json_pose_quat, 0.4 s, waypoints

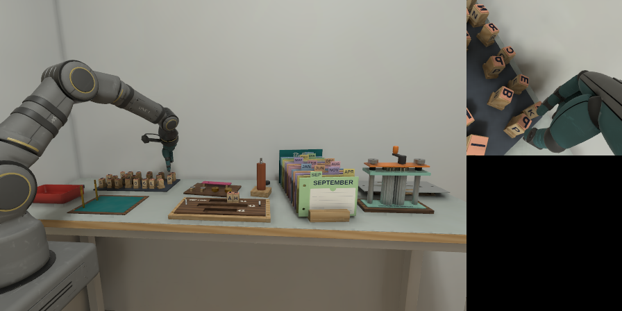R 607 -109 72, -1 0 -100, 96 29 -1, 11, tips 13 23 105, 13 56 106, 5 36 62. Base. Camera -308 -474 292, 98 12 -18, 12 -99 -2
{"arm": {"position": [0.607, -0.109, 0.072], "rotation": [0.002, -0.596, -0.803, 0.003], "gripper": 0.011, "thumb": [0.013, 0.023, 0.105], "index": [0.013, 0.056, 0.106], "middle": [0.005, 0.036, 0.062]}, "base": [0.000, 0.000, 0.000]}

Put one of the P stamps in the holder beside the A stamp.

{"arm": {"position": [0.611, -0.103, 0.067], "rotation": [-0.001, -0.596, -0.803, 0.000], "middle": [0.005, 0.037, 0.062]}}
